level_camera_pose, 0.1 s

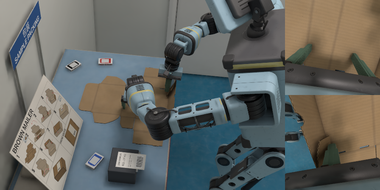R 163 1401 1522, -10 98 -15, -99 -8 13, 0. L 16 1418 1405, 4 96 28, 99 0 -13, 110. Base. Camera 1435, 2 69 72, 100 -3 0
R541850630490598485401492513000 L504855601504596528599500487110 B500500500

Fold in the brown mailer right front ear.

R541850630491598485401493514000 L504858601503596528599501487110
